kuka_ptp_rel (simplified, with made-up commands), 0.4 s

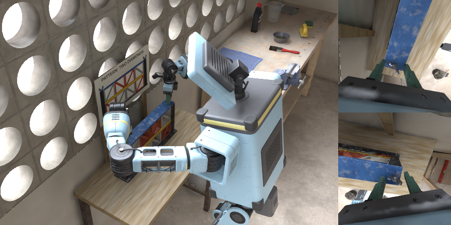R joints 91 39 -73 95 -99 100 31, 498 -213 228, 0 0 -100, 39 -92 0, 51. L joints 102 41 -89 95 -91 90 -32, 500 216 227, 0 0 -100, -100 -6 0, 51. Torso joints 495. Base. Camera -373 1205 1453, 41 -67 -62, -85 -53 1

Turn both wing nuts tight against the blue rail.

R: PTP_REL {A1 1.12, A2 0.27, A3 -1.58, A4 0.00, A5 0.88, A6 -0.86, A7 -44.02}
L: PTP_REL {A1 0.54, A2 -0.15, A3 -0.68, A4 -0.16, A5 0.41, A6 -0.16, A7 44.38}
